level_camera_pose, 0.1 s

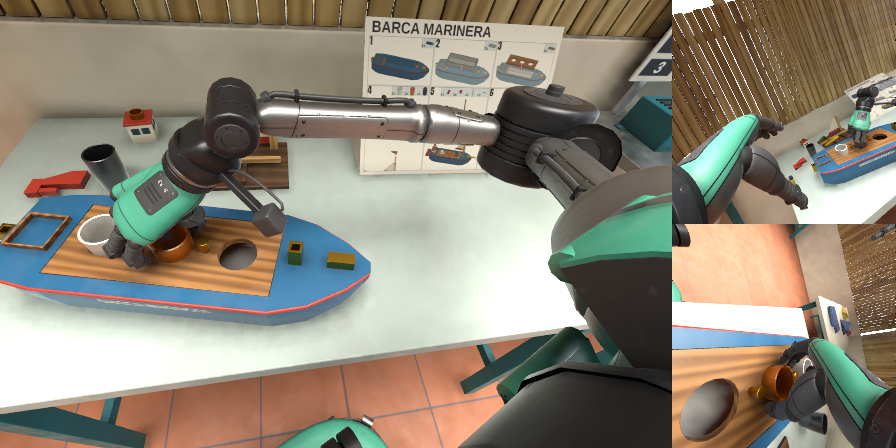R -202 362 255, -23 92 33, -76 4 -65, 62, tips 15 8 125, 24 84 125, 6 85 125, -10 41 63, -22 40 57. L -508 122 -37, 34 74 57, -3 62 -78, 96, tips 15 12 123, 21 -106 124, 4 -106 125, -13 -107 122, -28 -104 102. Base. Head -32 43. Camera 463, 6 77 64, 100 -8 0
R450591314477592533424504435062t500500500i500500500m500500500r500500500l500500500 L373530241534574557497562422096t500500500i500500500m500500500r500500500l500500500 B500500500 E500500

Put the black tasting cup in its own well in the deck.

R450590314477592533424504435061t500501500m501500500r500500501l500500502 E501500
